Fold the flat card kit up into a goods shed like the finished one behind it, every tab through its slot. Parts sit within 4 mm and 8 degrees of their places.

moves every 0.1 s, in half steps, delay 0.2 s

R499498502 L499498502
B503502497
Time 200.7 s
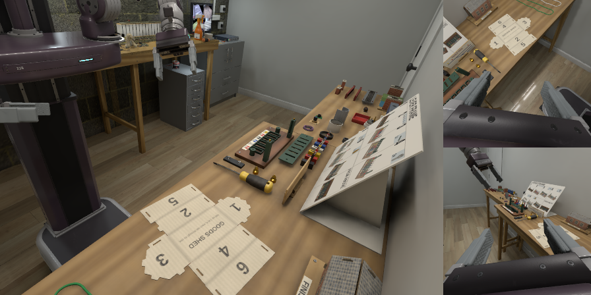C532 R401564375593507537537470412094e350494335 L465555429517573434403525502094e427449472

B510507489
B520514479
B530521469
B539527460
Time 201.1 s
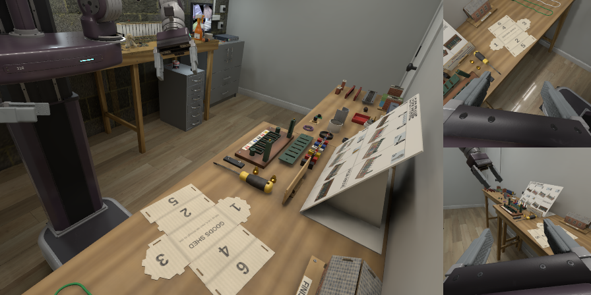C532 R402564373594507534535470411094e351494335 L468554426516573434403526506094e433449470

B546531452
B551534447
B554536444
B555536443
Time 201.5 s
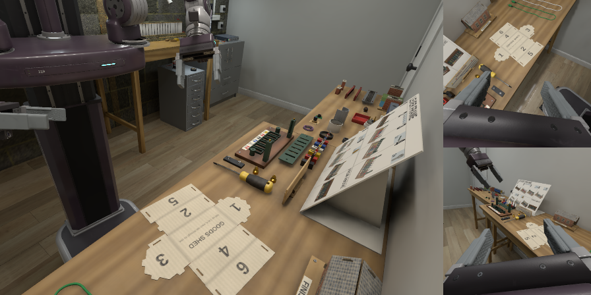C532 R416564366597508521522470407094e358494335 L488555409506573432405525518094e458449457

B554535444
B551534447
B545530454
B538526460
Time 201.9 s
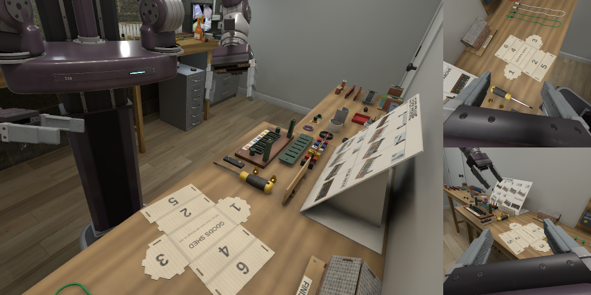C532 R429564354600508505507470405094e367494333 L507555385495573432409525534094e485449438

B529520470
B519514480
B509506491
hold
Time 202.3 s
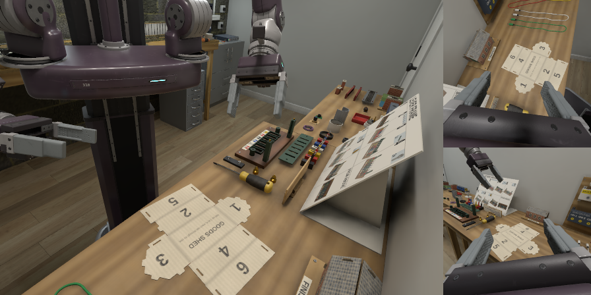C532 R436564347600508496498470405094e372494331 L517555369488573433413525542094e499449425

hold
hold
hold
hold
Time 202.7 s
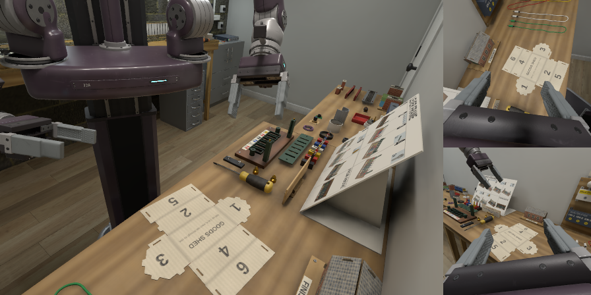C532 R435564347600507495497470405094e372494331 L516555369488573433413525543094e500449424

hold
hold
hold
R528512503488486505460 L499524497504504505500
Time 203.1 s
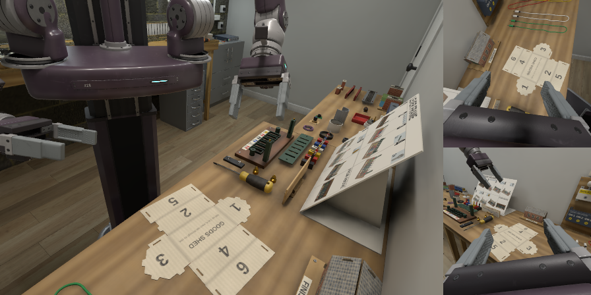C532 R436564346600508495498470405094e372494331 L517555369488573433413525543094e500449424

R557526503476476515460 L499552493507508508500
R577538500466478525460 L502566488508510511500
R581542497461484531460 L503564490508512511500
R579546496454488535460 L497562494509514509500
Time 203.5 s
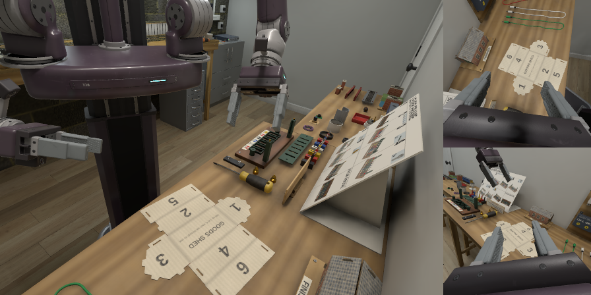C532 R445569346598517506513457411043e387492329 L516564367481575437414519548094e508455418

R574548496450490535486 L494562494507514508500
R568550495450492535500 L494564494506512506500
R565552492449492536500 L492566494506512506500
R562554490450494535500 L492566494506514506500
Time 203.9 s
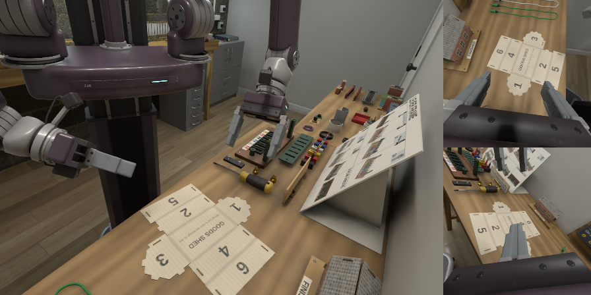C532 R462580345590543504534435431000e411487335 L515578365470577444419510557094e518467410

R557556490451496533500 L493568492507514504500
R549558488454498532500 L492568494507512504500
R543562487457500534500 L491568495505512503500
R538572488463504532500 L489570494504510502500
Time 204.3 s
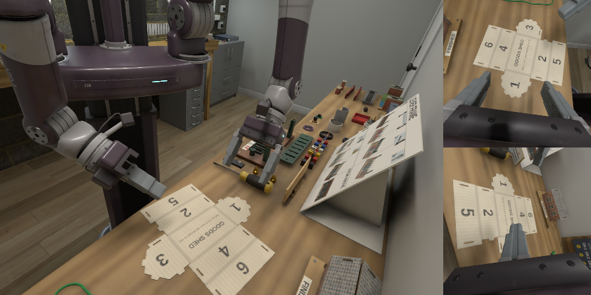C532 R474593343578562489553426458000e430488346 L514593364461578451425503566094e524480402

R530576491471506530500 L489566494504508502500
R516550495483504518500 L493540496
L496512500500502500500
R496500498497502501500
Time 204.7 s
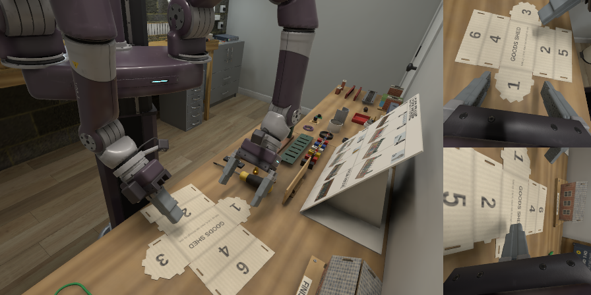C532 R481607340565572475566431472000e443496355 L513606362457579456429500570094e527492397

hold
R497498501
hold
hold
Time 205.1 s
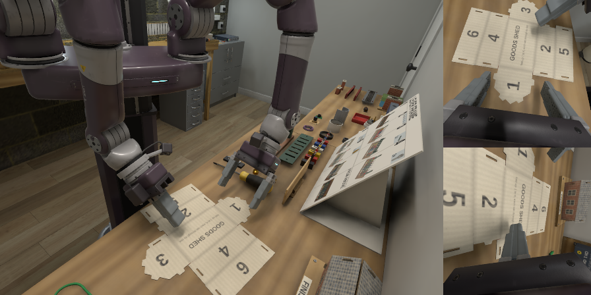C532 R481607340564572473566431472000e443496356 L512606362457579456429500571094e527492397

hold
R496496500 L497496501
hold
hold
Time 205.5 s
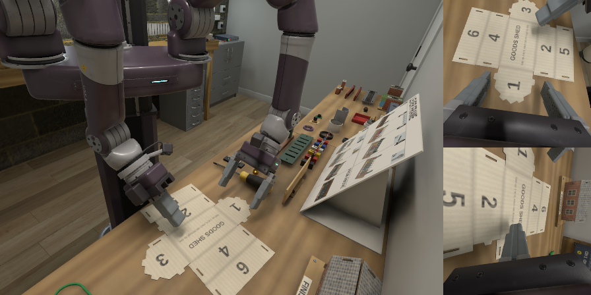C532 R481607340564572473566431472000e443496356 L512606362457579456429500570094e527492397

hold
R506518489 L494520494
R511536479 L492540489
R508538481 L495540488
R501526489 L497526494
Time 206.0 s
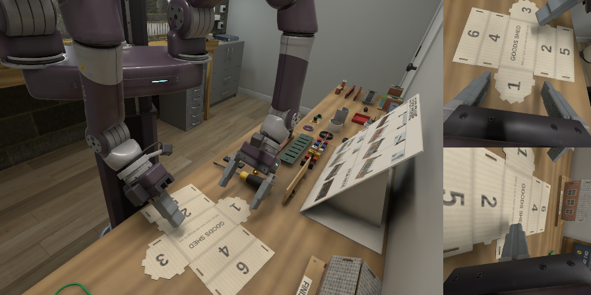C532 R482609339564572473566431472000e444500354 L512609362456579456429500571094e527497395

R498512499 L496514500
R496504503
hold
L497506501
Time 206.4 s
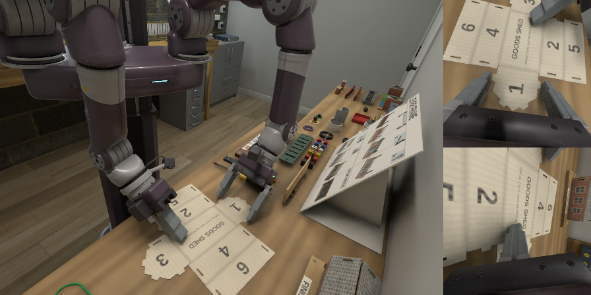C532 R483614336564572473566430472000e444504353 L512614360456578456429500570093e528500395

L497506501501500498482
hold
hold
hold
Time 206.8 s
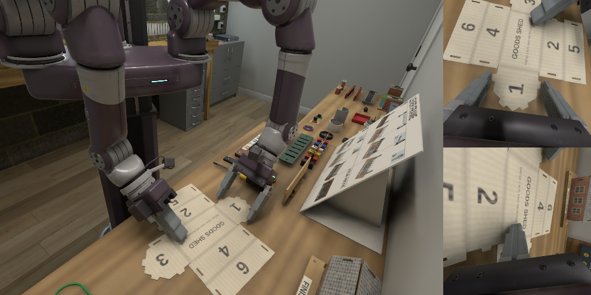C532 R483614336565571473566430472000e444504353 L512614361456579456429499570080e528500394

L498504499499500497495
L498500499
L498494499
L496488498505500491500
L495480497512500486500
L492476494517500482500
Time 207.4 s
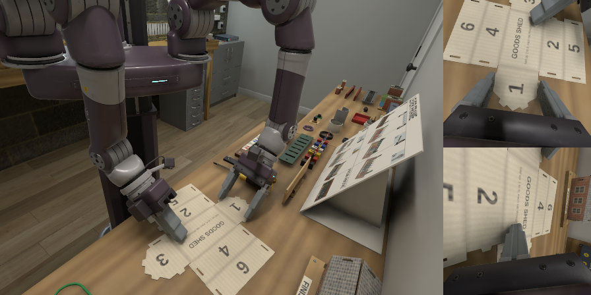C532 R483614336564572473566430472000e444504353 L512613361457579457429500570079e526498394

L489476492517500480500
L486476488517500482500
L483478484517500484500
L483482484515500485500
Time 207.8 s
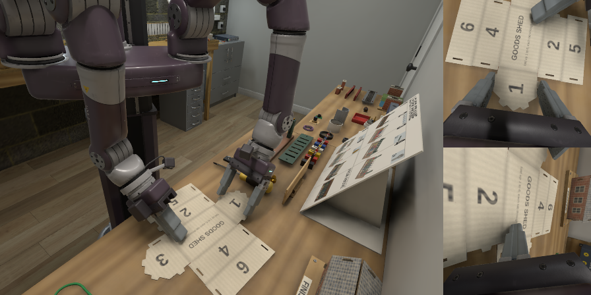C532 R483614336564572473566430472000e444504353 L510609359469589468429500570079e518488389

L484488487511500488515
L490492493506500494500
hold
L498498499500502500500
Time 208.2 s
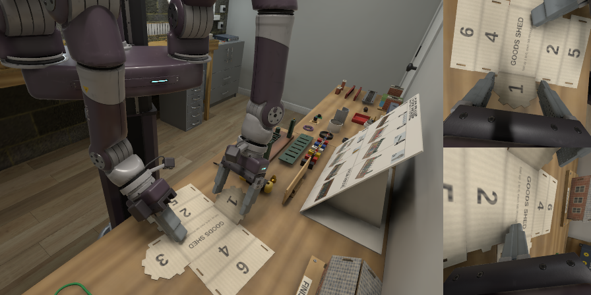C532 R483614336564572473566430472000e444504353 L508606357478595478429500570094e511484384

L501500503503502499500
L515504519513500489500
L527506530518506478500
L520504522508542477500
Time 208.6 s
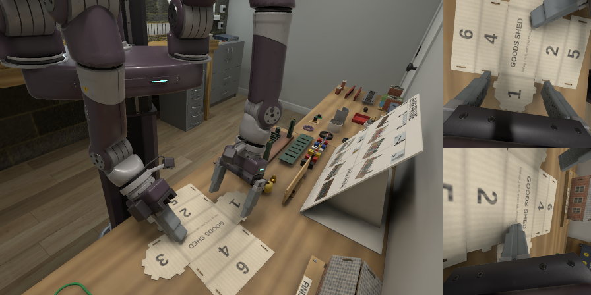C532 R483614336564572473566430472000e444504353 L508606357479596480430499571094e511483383

L507500508494582481500
L501498503490600485500
L499498502489604487500
L497500501489604487500
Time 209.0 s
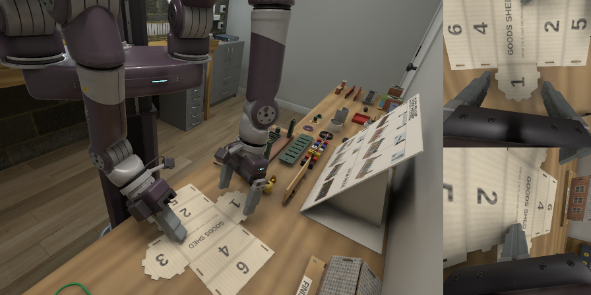C532 R483614336564572473566430472000e444504353 L512607361488599488463507593094e509483383

L497500501487604486500
L499498502487604486500
L499498502489596487500
L497498501493562492500
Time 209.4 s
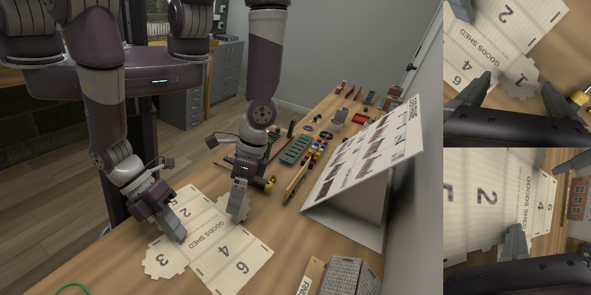C532 R483614336564572473566430472000e444504353 L512607361488598488539516591094e508484386

hold
hold
L499500502
L499502502
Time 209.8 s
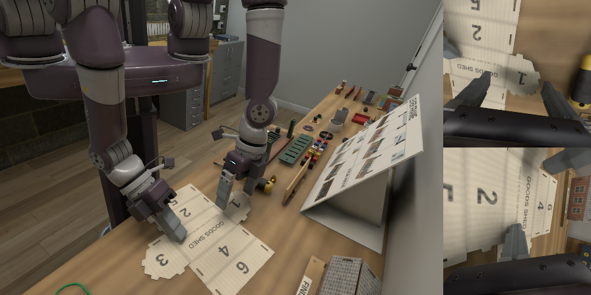C532 R483614336564572473566430472000e444504353 L512607361488599488570517569094e507484387

L495516497
L493524492501500498500
L492504485506500494500
L493476478510500489500
